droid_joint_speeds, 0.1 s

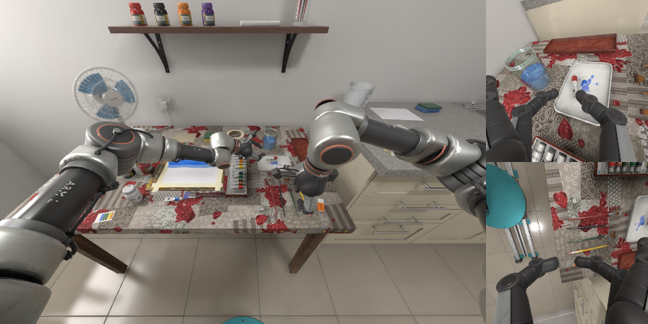R joints 85 42 -73 124 -96 101 -101, 424 -164 171, 18 1 -98, 98 0 18, 22, tips 0 -21 129, 23 102 129, 0 18 130, -23 102 129. L joints 90 11 -124 74 70 4 99, 762 -89 81, 41 -78 -48, -91 -29 -31, 26, tips 0 23 145, 23 -102 129, 0 -21 146, -23 -102 129. Torso joints 584. Base. Head 0 42. Camera 134 0 570, 74 0 -67, 0 -100 0

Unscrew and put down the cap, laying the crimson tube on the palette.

[0.00, 0.01, 0.00, 0.00, 0.00, 0.00, -0.01, 0.82, 0.000, 0.000, 0.000, 0.000, 0.000, 0.000, 0.000, 0.000, 0.000, 0.000, 0.000, 0.000, 0.42, 0.39, -0.07, 0.56, 0.02, -0.07, 0.09, 0.79, 0.000, 0.000, 0.000, 0.000, 0.000, 0.000, 0.000, 0.000, 0.000, 0.000, 0.000, 0.000, 0.000, 0.000, 0.000, 0.00, 0.00, 0.00]
